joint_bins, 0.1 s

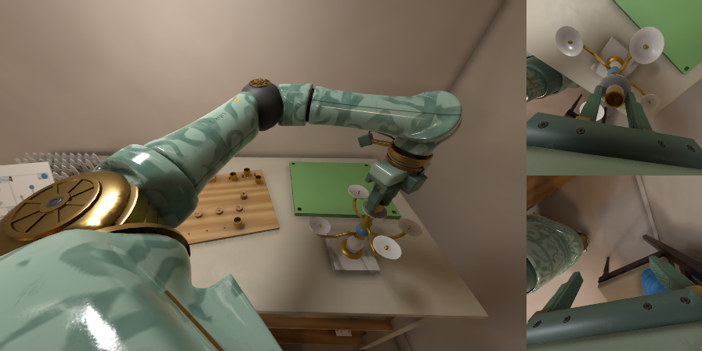R joints -2 8 25 113 139 138 72, 304 -399 771, 0 0 -100, 58 -82 0, 110. L joints 101 26 -92 87 130 -111 -10, 519 119 1041, -1 0 -100, 96 -27 -1, 38. Torso joints 345. Base. Head 50 41. Camera 118 65 1389, 48 58 -66, 77 -64 0

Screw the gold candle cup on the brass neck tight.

128 128 128 128 128 128 128 255 133 128 120 128 130 136 164 87 128 128 128 128 128 128
